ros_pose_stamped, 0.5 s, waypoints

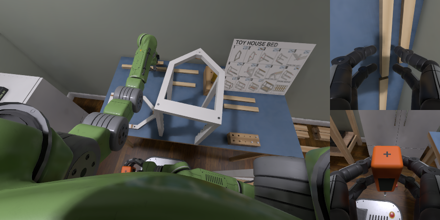R 81 173 72, -8 89 -45, 99 10 3, 34, tips 19 -22 144, 18 28 147, -18 27 146, -18 -24 143. L 738 169 69, 37 1 -93, 93 3 37, 29, tips 19 23 147, 18 -23 147, -18 -22 147, -18 22 147. Base. Camera 95 8 732, 43 6 -90, 13 -99 0
right_pose: {position: {x: 0.0809, y: 0.1726, z: 0.0716}, orientation: {x: -0.566, y: -0.637, z: -0.359, w: 0.380}}
right_gripper: {position: 0.0344}
right_thumb: {thumb_x: 0.0187, thumb_y: -0.0222, thumb_z: 0.1437}
right_index: {index_x: 0.0184, index_y: 0.0283, index_z: 0.1469}
right_middle: {middle_x: -0.0184, middle_y: 0.0269, middle_z: 0.1461}
right_ring: {ring_x: -0.0184, ring_y: -0.0237, ring_z: 0.1434}
left_pose: {position: {x: 0.7380, y: 0.1689, z: 0.0687}, orientation: {x: 0.682, y: 0.707, z: 0.135, w: 0.131}}
left_gripper: {position: 0.0291}
left_thumb: {thumb_x: 0.0187, thumb_y: 0.0226, thumb_z: 0.1466}
left_index: {index_x: 0.0184, index_y: -0.0225, index_z: 0.1468}
left_middle: {middle_x: -0.0184, middle_y: -0.0220, middle_z: 0.1468}
left_ring: {ring_x: -0.0184, ring_y: 0.0224, ring_z: 0.1467}
base: {forward: 0.0000, left: 0.0000, turn_left: 0.000}

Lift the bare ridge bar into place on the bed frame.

right_pose: {position: {x: 0.0808, y: 0.1725, z: 0.0724}, orientation: {x: -0.566, y: -0.638, z: -0.359, w: 0.380}}
right_gripper: {position: 0.0194}
right_thumb: {thumb_x: 0.0185, thumb_y: 0.0137, thumb_z: 0.1239}
right_index: {index_x: 0.0174, index_y: -0.0278, index_z: 0.1108}
right_middle: {middle_x: -0.0194, middle_y: -0.0272, middle_z: 0.1111}
right_ring: {ring_x: -0.0194, ring_y: 0.0273, ring_z: 0.1054}
left_pose: {position: {x: 0.7582, y: 0.1702, z: 0.0227}, orientation: {x: 0.682, y: 0.705, z: 0.138, w: 0.137}}
left_gripper: {position: 0.0293}
left_thumb: {thumb_x: 0.0187, thumb_y: 0.0230, thumb_z: 0.1471}
left_index: {index_x: 0.0184, index_y: -0.0228, index_z: 0.1469}
left_middle: {middle_x: -0.0184, middle_y: -0.0223, middle_z: 0.1469}
left_ring: {ring_x: -0.0184, ring_y: 0.0222, ring_z: 0.1468}
base: {forward: 0.0001, left: 0.0001, turn_left: 0.000}
